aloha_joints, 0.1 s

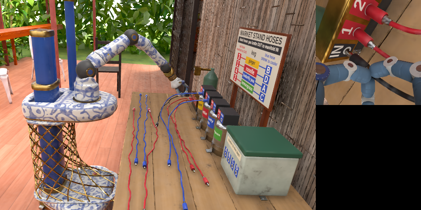R joints -37 52 -10 81 139 -18 69, 685 288 70, 62 1 -78, -78 -1 -62, 2, tips 0 -5 129, 10 4 133, -9 5 133. Torso joints 499. Base. Camera 383 -1339 606, 7 93 -36, 100 -4 7
[-0.652, 0.908, -0.168, 1.417, 2.426, -0.318, 1.201, 0.01, 0.000, -0.005, 0.129, 0.010, 0.004, 0.133, -0.009, 0.005, 0.133, 0.499, 0.000, 0.000, 0.000]

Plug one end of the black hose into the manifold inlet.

[-0.652, 0.908, -0.168, 1.416, 2.427, -0.318, 1.200, 0.00, 0.000, -0.002, 0.127, -0.003, -0.002, 0.123, 0.003, -0.002, 0.124, 0.499, 0.000, 0.000, 0.000]
